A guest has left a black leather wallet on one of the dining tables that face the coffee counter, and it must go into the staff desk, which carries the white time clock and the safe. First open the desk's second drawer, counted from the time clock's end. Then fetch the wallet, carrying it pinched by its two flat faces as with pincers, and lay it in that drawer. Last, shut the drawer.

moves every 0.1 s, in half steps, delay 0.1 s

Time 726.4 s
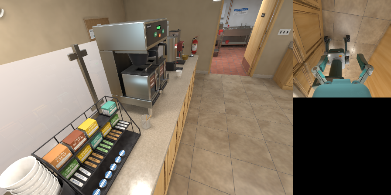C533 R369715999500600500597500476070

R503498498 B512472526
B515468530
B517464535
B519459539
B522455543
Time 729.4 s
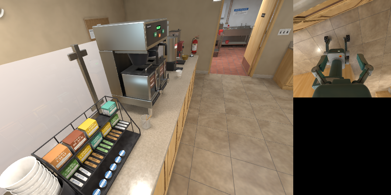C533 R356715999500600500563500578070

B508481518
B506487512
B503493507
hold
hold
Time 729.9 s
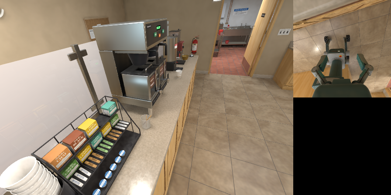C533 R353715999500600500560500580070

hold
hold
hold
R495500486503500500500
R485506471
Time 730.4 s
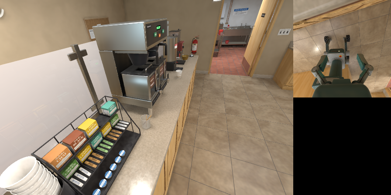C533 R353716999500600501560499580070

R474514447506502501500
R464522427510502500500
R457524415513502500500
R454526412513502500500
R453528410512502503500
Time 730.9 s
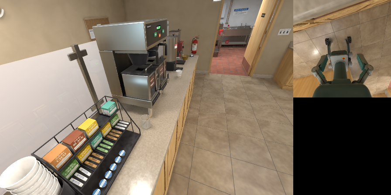C533 R343722999500600510561492579070

R453528410514502505500
R453526410514502505500
R454526412512502506500
R453526410513502507500
R454528412513502507500
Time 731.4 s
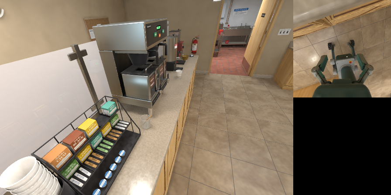C533 R330730999496597523563485576070

R454528412515500509500
R454526412513500510500
R453526410513500510500
R452526413514502512500
R452528413513500513500
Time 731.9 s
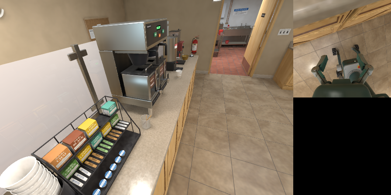C533 R316738999488593536565480573070

R452526413513500513500
R454526412512500516500
R453526410512498516500
R454526412511498517500
R452526413511498517500
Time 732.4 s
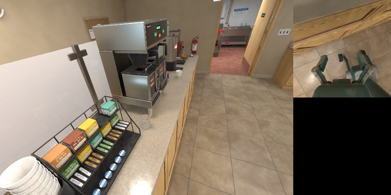C533 R303747999476586546567481571070

R452526413509496518500
R452526413509496518500
R453526410509496518500
R453526410508496519500
R453526410505494519500
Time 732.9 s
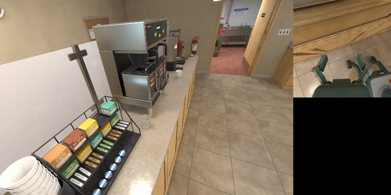C533 R290755999461576552568486572070

R452526413505494519500
R451526411505494519500
R452526413503494520500
R452524428502494519500
R448522449502494516500
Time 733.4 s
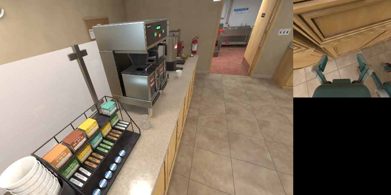C533 R277763999446566552566495575070

R445518482500494513500
R449514506500496510500
R461508518
R475504514500498503500
R490498510500498503500
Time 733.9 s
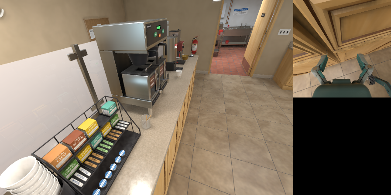C533 R265767999440562551564499577070

R498496504
hold
hold
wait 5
R503492500
hold
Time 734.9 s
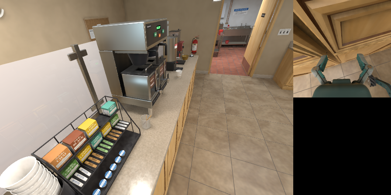C533 R264767999439561551564500577070

hold
hold
R503494500
R501492504
R499492506
R495494506
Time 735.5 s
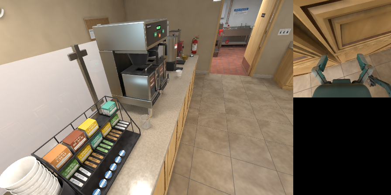C533 R264766999439561551564500577070

R494496505
R492496506
R493496508
R493496508
R494496505
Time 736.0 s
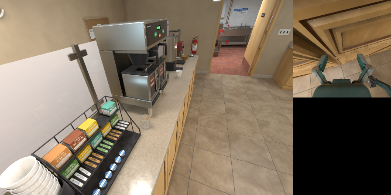C533 R261766999439561551564500577070

hold
R501496502
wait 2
R504496505
R508496514
R514496525
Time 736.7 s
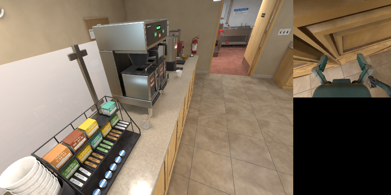C533 R261766999439561550564500577070

R516496528
hold
R512496519
R515496513
R525496509
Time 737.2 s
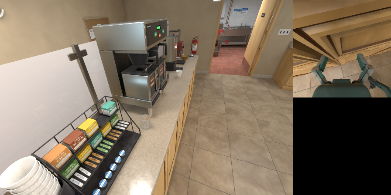C533 R262766999438561549562500578070

R533496507
R544496501
R553496497
R561496491
R569496487
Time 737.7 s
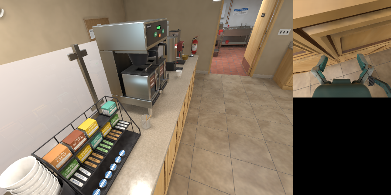C533 R271766999438561549562500578070

R578496483
R582496479
R584496478
R586496477
R586496477
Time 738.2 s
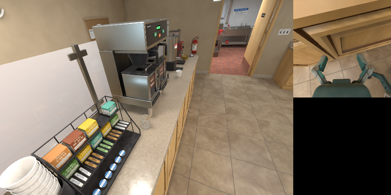C533 R289766999438562549562500578070

R586496477
R584496478
R584496478
R586496477
R586498477
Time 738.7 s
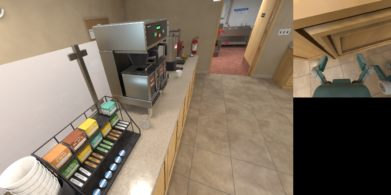C533 R310766994438562549562500578070

R586498477
R584498478
R575498482
R561498488
R543498497
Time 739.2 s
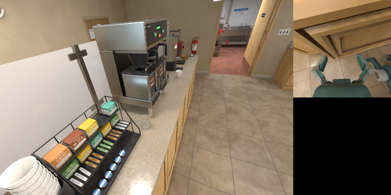C533 R329766985438562549562500578070

R532498503
hold
hold
R508498514
hold
R501496502500500500500
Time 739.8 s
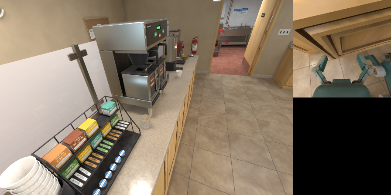C533 R334766983439562549563500578070

R502496503500502500500
R503496500
R508492494500504500500
R515482483499502498500
R531468478498500497500
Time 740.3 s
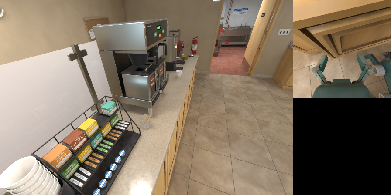C533 R335764982440562550563500577070

R543454484495498494500
R541434504490496487500
R534418527486496483500
R529410544485496481500
R528406549486494478500
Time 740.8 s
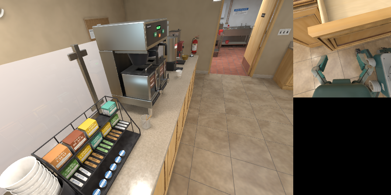C533 R345746985446573541560500580070

R526404550484494477500
R523404553484496477500
R514418560486496478500
R500434571488496481500
R484458586489496486500
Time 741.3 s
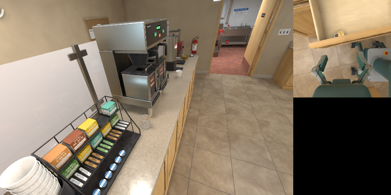C533 R349724999460587528556499583070

R472476598490496487500
R466484603493498488500
R463484602493498488500
R465484601493498491500
R466482603493496491500
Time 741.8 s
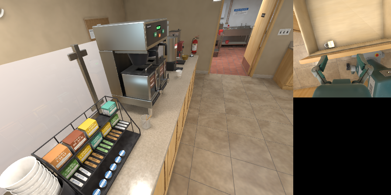C533 R339720999470593520554500584070

R467482601491496489500
R466484597493496491500
R473486579495498491500
R482490555498498494500
R492494526
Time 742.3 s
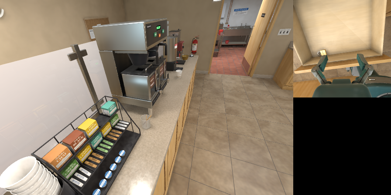C533 R331717999478597513551500586070

R499496508
hold
R503496500500500500500
hold
hold
hold
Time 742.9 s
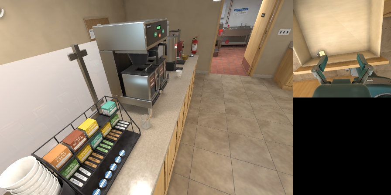C533 R331717999478597513551500586070

hold
R503498500
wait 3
B500498500
B499493500
B497486501
B496479501
B495472501
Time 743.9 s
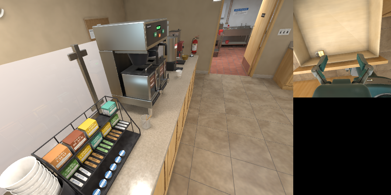C533 R333717999478597513551500586070

B494466501
B493461501
B492455501
B492450502
B491445502
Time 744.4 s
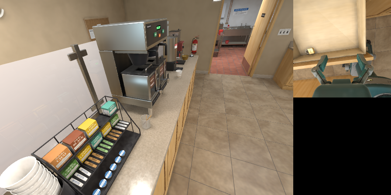C533 R349717999478597513550500586070

B490441502
B489437502
B489434502
B488431502
B488429502
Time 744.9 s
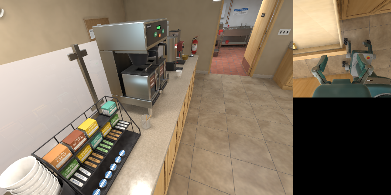C533 R373717999477597513550500587070

B487429502
R501498502 B488429503
B488429503
B488429502
B488430502
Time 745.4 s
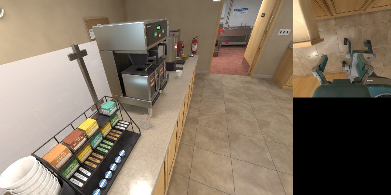C533 R401717999477597512549500587070

B488432502
B489435502
B489439502
B490442502
B491447502
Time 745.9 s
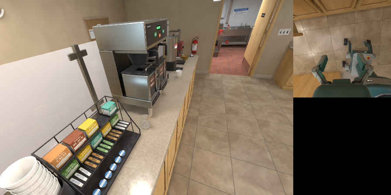C533 R427717999477597512548500588070

B492452502
B493457501
B493463501
B494469501
B496475501
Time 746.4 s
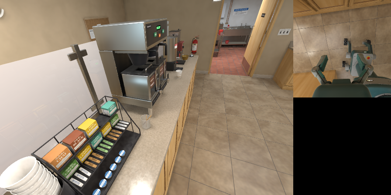C533 R444717999477597512548500588070

B497482501
B498489500
hold
B498500500
B496500501
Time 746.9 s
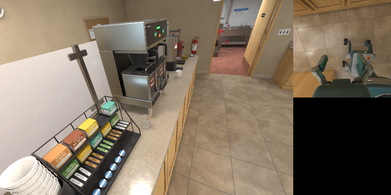C533 R449717999477597512548501588070

B492500502
B488499503
B484499503
B480499504
B477500505
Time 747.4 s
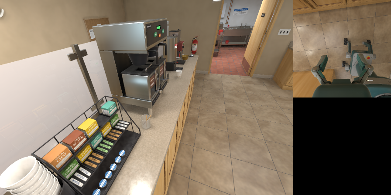C533 R454717999477597512547500588070

B474500505
B471500505
B468500506
B464500507
B461499508
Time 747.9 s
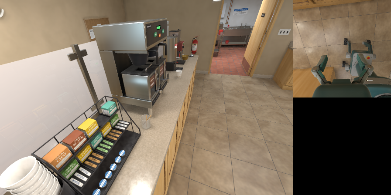C533 R467717999477597511545500589070

B458499509
B455499509
B453499509
B450499510
B447499511
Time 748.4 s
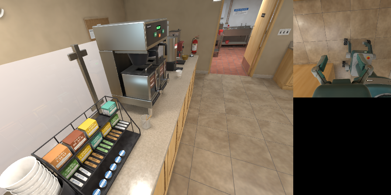C533 R488717999476597511542500591070

B444499511
B442499511
B440499512
B438499513
B435499513
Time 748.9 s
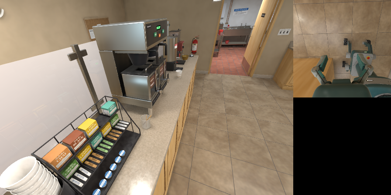C533 R515717999476597510538500592070

B433498513
B432498513
B430498514
B429498515
B428499515
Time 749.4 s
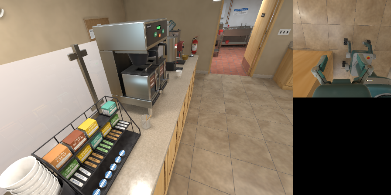C533 R550717999476597508533500594070

B427499514
B425498514
B425498515
B424498515
B424498515
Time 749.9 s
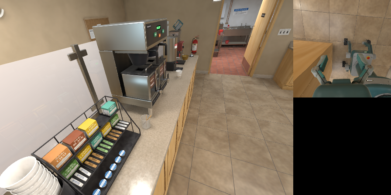C533 R588717999475597507528500596070

B423498516
B423498516
B423498515
B423498515
B424499515
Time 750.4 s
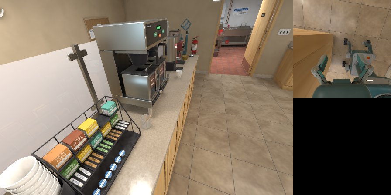C533 R629717999475597506522500597070

B424499515
B424498515
B425498515
B426498515
B428498515
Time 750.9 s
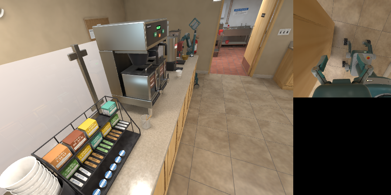C533 R671717999474597504517500599070

B429498514
B430499514
B431499514
B434499513
B436498513
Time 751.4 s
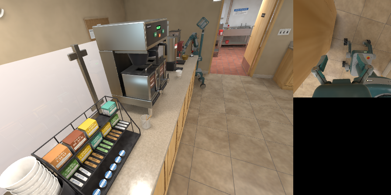C533 R710717999474597503512500599070

B437498513
B439499512
B441499511
B444499511
B446499511
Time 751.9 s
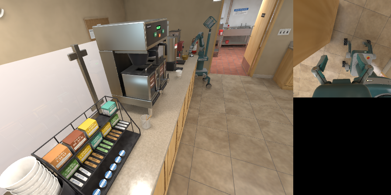C533 R745717999474597502507500600070

B449499510
B452499510
B455499509
B458499508
B461499508
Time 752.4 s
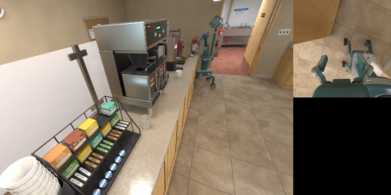C533 R773717994474597501503500600070

B464499508
B467500507
B470500506
B473500505
B477500504
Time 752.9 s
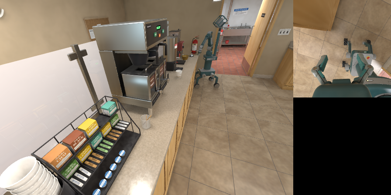C533 R793717989474597500501500600070

B480500504
B484499503
B487499502
B491500502
B494500502
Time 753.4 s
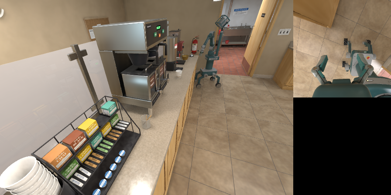C533 R803717988474597500500500600070

B498501501
B499504500
B497510500
B493518501
B490525502
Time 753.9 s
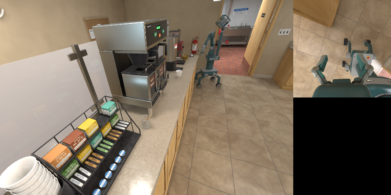C533 R804717985474597499499501600070

B488532502
B486538503
B484544503
B482549504
B480554504
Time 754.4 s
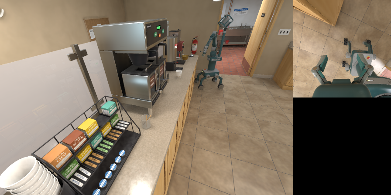C533 R810717963474597499498501600070

B479558504
B478562504
B476564505
B475566505
B475567505
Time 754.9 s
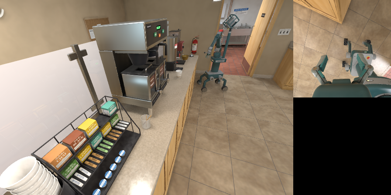C533 R821717928474597499496500600070

B476567505
B476567505
B475566505
B476564505
B478561504
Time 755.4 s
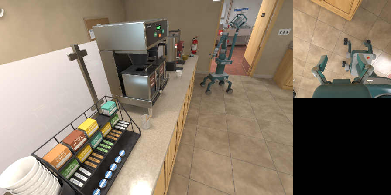C533 R833717889474597498495500600070

B479557504
B480552504
B482547504
B485542503
B487536502
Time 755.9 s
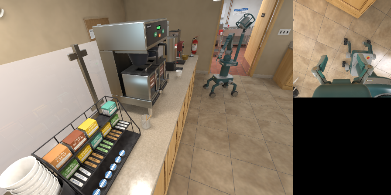C533 R843717858474597498493500600070

B489529502
B492523502
B495516501
B497508501
B499503501
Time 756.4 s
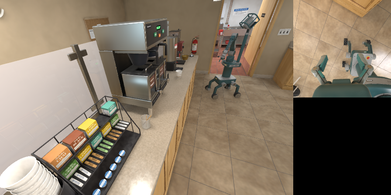C533 R847717845474597498493500600070

B501502500
B503506500
B504510501
B506514502
B507517503
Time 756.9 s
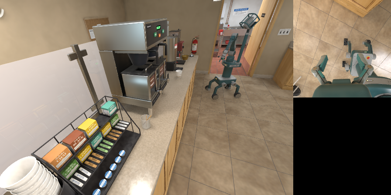C533 R846717842474597498492500600070

B508520503
B509522503
B510525503
B512528504
B513532505
